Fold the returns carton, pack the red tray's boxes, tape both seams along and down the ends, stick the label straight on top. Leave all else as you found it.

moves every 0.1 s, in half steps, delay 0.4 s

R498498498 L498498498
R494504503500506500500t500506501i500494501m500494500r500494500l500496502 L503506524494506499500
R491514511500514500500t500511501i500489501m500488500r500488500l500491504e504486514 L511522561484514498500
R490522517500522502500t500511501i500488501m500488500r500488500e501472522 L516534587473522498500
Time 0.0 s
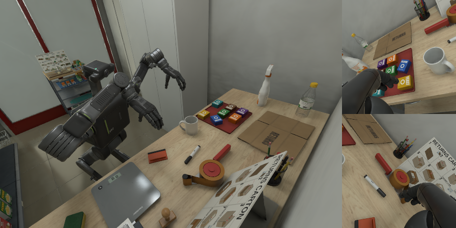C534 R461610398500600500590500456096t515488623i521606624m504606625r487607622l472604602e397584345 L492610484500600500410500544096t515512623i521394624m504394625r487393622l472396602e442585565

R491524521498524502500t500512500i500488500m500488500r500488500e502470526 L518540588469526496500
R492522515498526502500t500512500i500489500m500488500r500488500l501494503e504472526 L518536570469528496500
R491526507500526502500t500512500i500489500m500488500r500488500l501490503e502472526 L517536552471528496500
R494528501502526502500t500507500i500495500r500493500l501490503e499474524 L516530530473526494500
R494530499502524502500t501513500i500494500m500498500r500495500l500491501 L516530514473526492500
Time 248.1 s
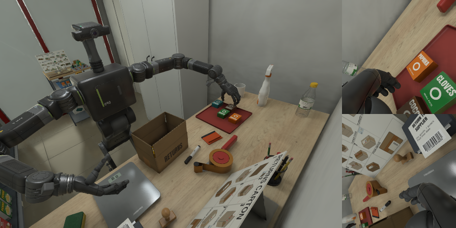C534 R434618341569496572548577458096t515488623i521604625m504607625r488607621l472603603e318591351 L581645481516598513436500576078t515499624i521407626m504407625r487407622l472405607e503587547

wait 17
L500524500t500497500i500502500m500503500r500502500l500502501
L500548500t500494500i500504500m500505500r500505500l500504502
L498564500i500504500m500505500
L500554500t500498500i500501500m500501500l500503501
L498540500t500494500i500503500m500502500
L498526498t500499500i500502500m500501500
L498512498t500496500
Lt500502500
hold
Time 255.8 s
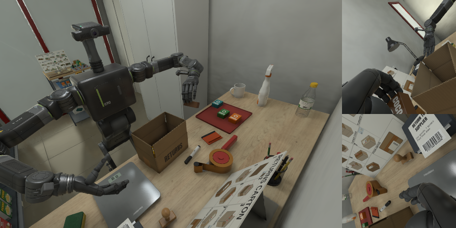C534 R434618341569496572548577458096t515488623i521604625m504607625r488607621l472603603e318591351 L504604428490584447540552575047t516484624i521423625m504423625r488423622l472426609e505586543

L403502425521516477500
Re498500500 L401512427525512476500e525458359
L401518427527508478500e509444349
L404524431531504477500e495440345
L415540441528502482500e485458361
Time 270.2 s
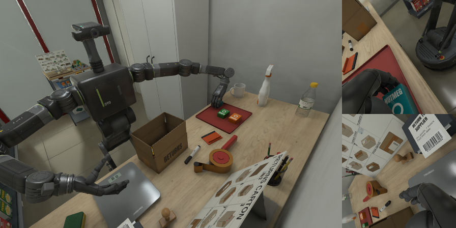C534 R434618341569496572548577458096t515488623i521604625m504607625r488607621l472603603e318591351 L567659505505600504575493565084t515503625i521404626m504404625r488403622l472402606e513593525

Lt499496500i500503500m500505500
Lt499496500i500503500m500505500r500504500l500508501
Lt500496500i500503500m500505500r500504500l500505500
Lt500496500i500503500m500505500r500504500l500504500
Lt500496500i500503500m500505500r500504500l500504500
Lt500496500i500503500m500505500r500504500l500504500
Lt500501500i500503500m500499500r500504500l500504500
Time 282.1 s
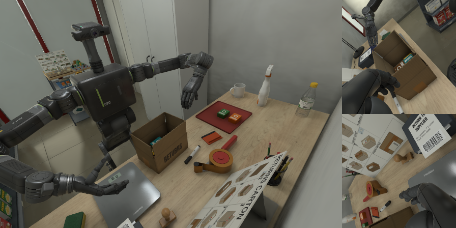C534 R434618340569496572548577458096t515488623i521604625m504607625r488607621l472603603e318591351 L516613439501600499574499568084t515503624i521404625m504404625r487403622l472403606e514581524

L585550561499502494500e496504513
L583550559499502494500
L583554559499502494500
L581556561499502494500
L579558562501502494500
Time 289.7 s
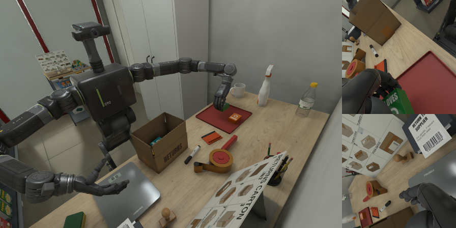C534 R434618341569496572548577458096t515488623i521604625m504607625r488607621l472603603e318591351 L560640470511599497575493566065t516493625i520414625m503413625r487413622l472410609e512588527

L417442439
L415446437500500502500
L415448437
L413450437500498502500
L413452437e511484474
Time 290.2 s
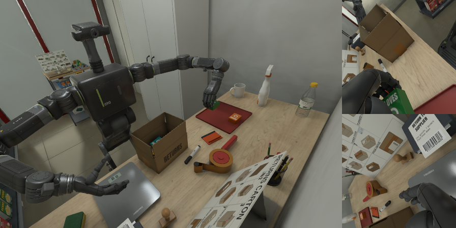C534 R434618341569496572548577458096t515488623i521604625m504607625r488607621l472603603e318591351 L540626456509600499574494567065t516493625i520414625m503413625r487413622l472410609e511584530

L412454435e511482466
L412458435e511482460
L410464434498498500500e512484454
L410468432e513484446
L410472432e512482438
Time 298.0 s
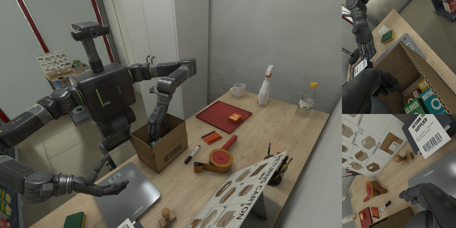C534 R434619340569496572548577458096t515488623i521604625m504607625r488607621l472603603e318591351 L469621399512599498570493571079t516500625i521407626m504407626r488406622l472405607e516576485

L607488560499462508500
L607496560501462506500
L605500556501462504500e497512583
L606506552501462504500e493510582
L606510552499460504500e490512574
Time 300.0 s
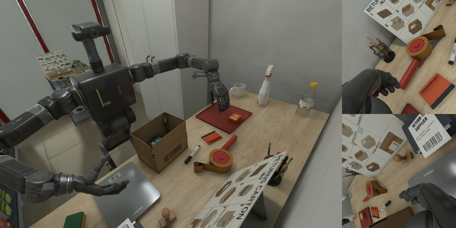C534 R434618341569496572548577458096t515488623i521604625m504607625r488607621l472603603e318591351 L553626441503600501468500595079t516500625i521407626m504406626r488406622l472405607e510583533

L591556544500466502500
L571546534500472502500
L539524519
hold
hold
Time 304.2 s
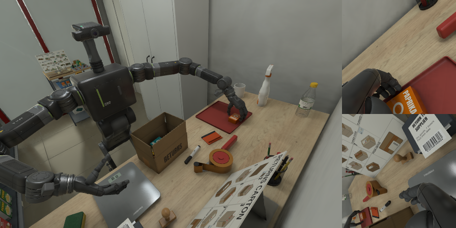C534 R434618340569496572548577458096t515488623i521604625m504607625r488607621l472603603e318591351 L583658455500600500435499576067t515494625i521412626m504412626r488412622l472410609e513591525

hold
hold
hold
L496496499
hold
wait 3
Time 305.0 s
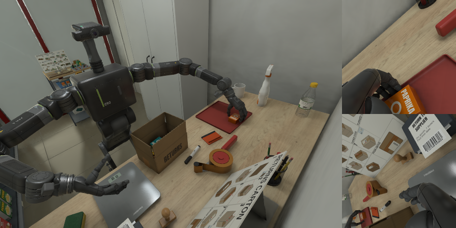C534 R434618341569496572548577458096t515488623i521604625m504607625r488607621l472603603e318591351 L583658455500600500435500576067t515494624i521413626m504412626r488412622l472410609e513591525

hold
Lt500495500i500504500m500505500r500505500l500504500
hold
Lt500495500i500504500m500505500r500505500l500504500
Lt500495500i500505500m500505500r500505500l500504500
Lt500496500i500505500m500505500r500505500l500505500
Lt500496500i500505500m500505500r500505500
Lt500496500i500505500m500506500r500505500l500504500
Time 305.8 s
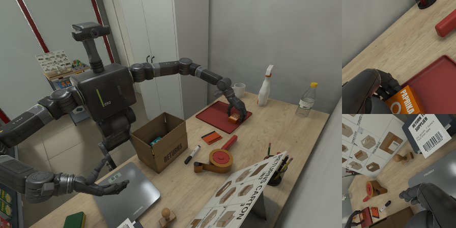C534 R434618341569496572548577458096t515488623i521604625m504607625r488607621l472603603e318591351 L583658455500600500435500576058t515490624i521416626m504417626r488417622l473415609e513591525

Lt500501500i500505500m500501500r500505500l500504500
Lt500498500i500501500m500501500r500505500l500506500
Lt500490499i500503499m500502499r500501500
Lt501482498i500506499m500504499r500502499
Lt501480497i500508499m500505499
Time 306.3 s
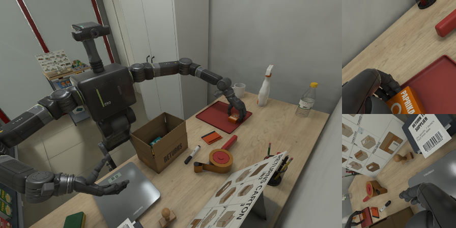C534 R434618340569496572548577458096t515488623i521604625m504607625r488607621l472603603e318591351 L583658455500600500435500576050t515487624i521423626m504423626r488424622l473422609e513591525

L498490500t500481497i500510499m500506499
L498470500m500507498l500502500
L498446500
L498422502r500502500l500501500e499472510
L483416494500508500500
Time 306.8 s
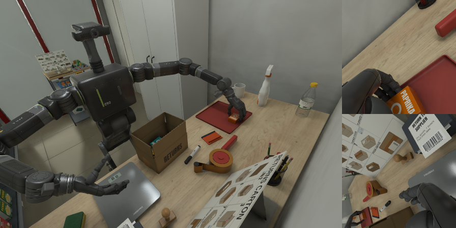C534 R434618341569496572548577458096t515488623i521604625m504607625r488607621l472603603e318591351 L583658455500600500435499576047t516485624i521423625m504423626r487424622l473426609e513591525

L450422477502522500500
L420432461502534500500
L407438452504538499500
L403438453502540500500
L405440453502538502500
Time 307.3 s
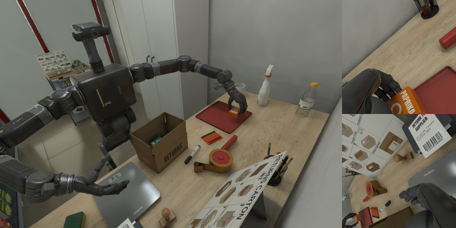C534 R434618341569496572548577458096t515488623i521604625m504607625r488607621l472603603e318591351 L579643453500600501439500579047t516485624i521423626m504424625r487424622l473428609e512586528

L405440453502538502500
L404440451502538502500
L404442451500538502500e508484485
L404444451500538502500e507482479
L405448453500538500500t499482497e507480475
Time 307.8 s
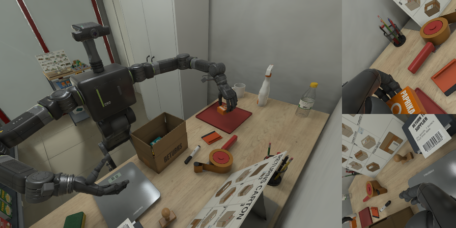C534 R434618341569496572548577458096t515488623i521604625m504607625r488607621l472603603e318591351 L557629442501600503466498594047t516485624i521423626m504424625r487424622l473428609e511583531

L402450451500538500500
L400452451500538502500
L398454452500538502500
L398458452500538502500
L396462452500538500500e511482448
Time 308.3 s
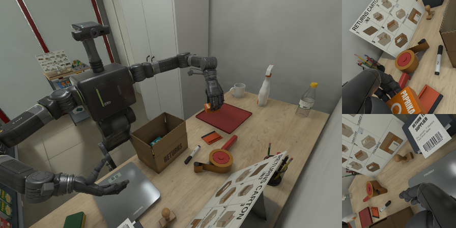C534 R434618340569496572548577458096t515488623i521604625m504607625r488607621l472603603e318591351 L532615429502600503500497600047t515485624i521423626m504424625r487424622l473428609e513580526

L396468450500538502500e510482444
L392474450500538502500e508478442
L392480452498536502500
L392486452498536502500
L391490455498538502500
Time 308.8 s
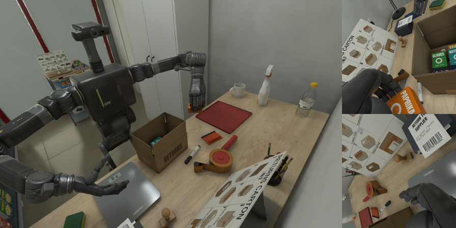C534 R434618340569496572548577458096t515488623i521604625m504607625r488607621l472603603e318591351 L511607418502600503528497596047t515485624i521423626m504424625r487424622l473428609e516576515

L393500454498538502500
L391508457498536502500
L393516456496534503500e493498420
L410534466496528503500
L449566483498516502500
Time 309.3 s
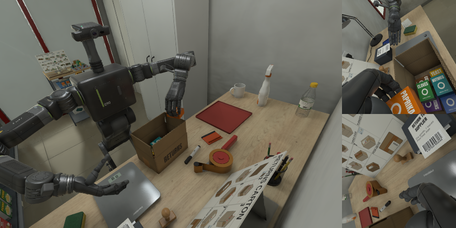C534 R434618340569496572548577458096t515488623i521604625m504607625r488607621l472603603e318591351 L482605405502600501559498581047t515485624i521423626m504424625r487424622l473428609e517573498

L482598499
L501608504
L503608506e503550506
L501608504e500548502
L498596502e501540504
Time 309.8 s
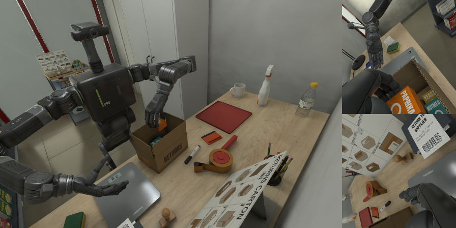C534 R434619340569496572548577458096t515488623i521604625m504607625r488607621l472603603e318591351 L468616399501600501571499571047t515485624i521423626m504424625r487424622l473428609e516578485

L498568502t498482497m501506499r501503499
L500536502
L501514504
hold
hold
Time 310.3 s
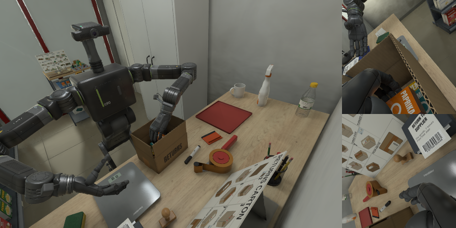C534 R434618340569496572548577458096t515488623i521604625m504607625r488607621l472603603e318591351 L468640399500600501571500571047t515485624i521423626m504424625r487424622l473428609e516588486

hold
Lt501482497m500506499r500502500
hold
L501498504
hold
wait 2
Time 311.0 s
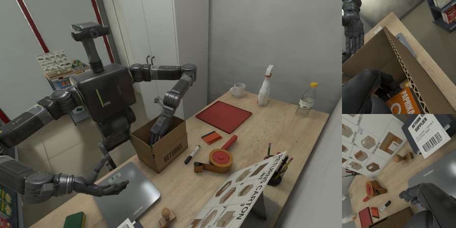C534 R434618340569496572548577458096t515488623i521604625m504607625r488607621l472603603e318591351 L468642400500600500571500571047t514485624i521424626m504423626r488423622l473428609e516590486

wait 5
Lt502482497
hold
hold
R501490506489490495500 Lt500490499i500505499m500503499r500501500
R503482510476482489500 Lt499499500i500501500m500501500r500499500
R506476511468476486500 Lt499501500i500499500m500499500l500499500
R506478511468476486500 Lt499501500i500499500m500498500r500498500l500498500
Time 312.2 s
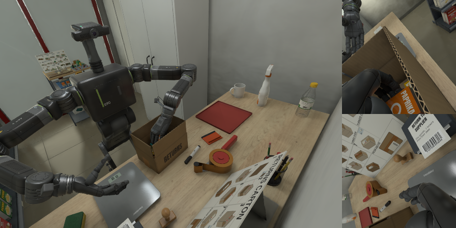C534 R434618340569496572548577458096t515488623i521604625m504607625r488607621l472603603e318591351 L468642400500600500571500571047t515485624i521423626m504423626r488423622l473428609e516590486

R506480511470474486500 Lt500501500i500498500m500497500r500497500l500497500
R506482513470474486500 L501496504t500502500i500497500m500497500r500497500l500496500
R506484511468476486500 L500484502t500507500i500492500m500493500r500492500l500488500
R504484514468476486500 L500466502t500506500m500493500l500487500
R504484514468476486500 L500436502t500504500
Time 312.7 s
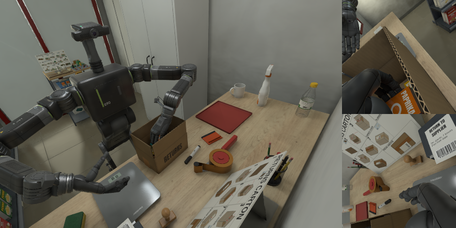C534 R435615342558506582561563452096t515488623i521604625m504607625r488607621l472603603e321592349 L468642400500600500571500571051t515487625i521422626m504421626r488422622l473426609e516590486

R504486514470476486500 L501412504
R506488513470476486500 L500392502l500499500e500450498
R506490513470474486500 L499388504t500499500e497444494
R506490513468474486500 L498388502e495446493
R504490514468474486500 L503394506e495454497
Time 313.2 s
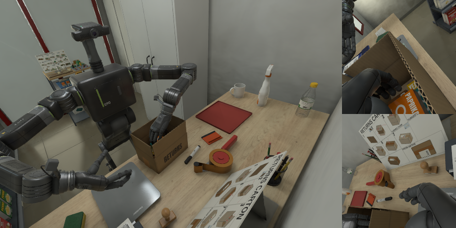C534 R435613345542523588577543453096t515488623i521604625m504607625r488607621l472603603e325592348 L468635400500600500571500571065t515493625i521414626m504413626r488413622l472412609e516585487

R504492516468476486500 L523422519500498502500e501474520
R504492516468476486500 L543452534499494504500e504488542
R504492518468476486500 L559480544497492506500
R506492517468474486500 L563488548497492506500
R504494516470476486500 L561492548499492504500
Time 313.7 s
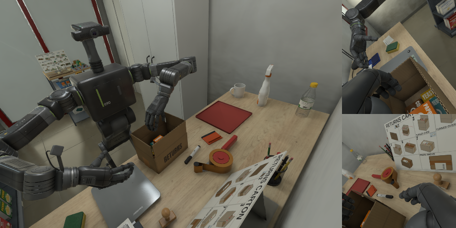C534 R436612347527541587590523462096t515488623i521604625m504607625r488607621l472603603e330593347 L469609400500600500571500571065t515493625i521414626m504413626r488413622l472411609e516574487

R504496516470476488500e516492496 L559496548499492504500
R502496514470476486500e514490496 L559500548497494505500
R502496516468474486500 L559506548497496505500
R502498516468474486500 L559508548497496505500
R502498518468474486500 L559510548
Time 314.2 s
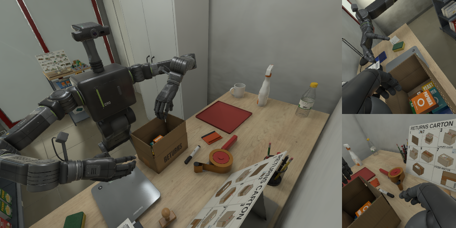C534 R436611350516560578597504477096t515488623i521604625m504607625r488607621l472603603e333592346 L482605410496600498566504575065t515493625i521414626m504413626r488413622l472411609e517577502

R502496516470476486500 L557514549498496502500
R500496516470476486500 L555516549496496503500
R500498516470476486500 L553518549496496503500e489508550
R500498516470476486500 L553518549496496503500e487506548
R500498516468476486500 L553522547496498503500
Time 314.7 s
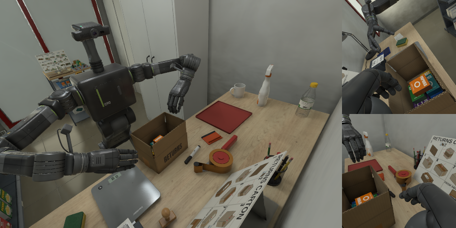C534 R437612353509578563599490499096t515488623i521604625m504607625r488607621l472603603e336591345 L496607421493600495563508577065t515493625i521414626m504413626r488413622l472411609e516581515

R500496516468476486500 L553524547496496503500
R500498516470474486500 L551526547496498503500
R500496516470474488500 L551526547496496501500
R498496516470476488500 L549526548494496501500
R498496516468476486500 L549528550494496501500
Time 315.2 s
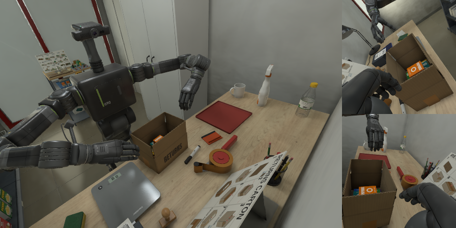C534 R437612355508590542596481522096t515488623i521604625m504607625r488607621l472603603e338590345 L509612432490599491560513579065t515493625i521414626m504413626r488413622l472411609e513583527

R498496516468476486500 L547528550494496501500
R498496514470476486500e500492500 L545528544
R497496510481484491500e502492500 L528518530498498500500
Re500496500 L512508512
hold
